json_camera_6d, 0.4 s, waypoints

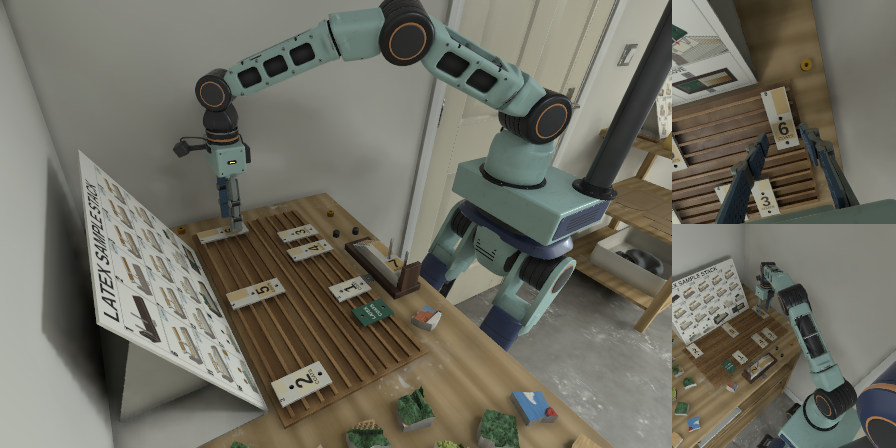R -240 -19 868, -7 83 55, -52 -50 69, 55. Base. Camera 533, 7 -83 -55
{"arm": {"position": [-0.240, -0.019, 0.868], "rotation": [-0.853, 0.239, -0.464, -0.518, -0.500, 0.694], "gripper": 0.055}, "base": [0.000, 0.000, 0.000]}

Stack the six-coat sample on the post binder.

{"arm": {"position": [-0.242, -0.002, 0.880], "rotation": [-0.852, 0.235, -0.468, -0.519, -0.499, 0.694], "gripper": 0.055}, "base": [0.000, 0.000, 0.000]}
